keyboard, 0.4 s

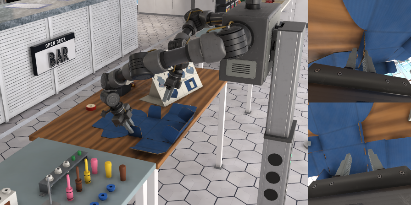R 58 800 1964, -33 94 -6, 36 18 92, 45. L -114 871 1754, 45 87 20, 37 -38 85, 17. Base. Camera 924, 0 39 92, 100 1 0

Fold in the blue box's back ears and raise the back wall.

R> d61 f12 s30 i11 e3 j5 L> a2 f2 s4 i4 l2 x10
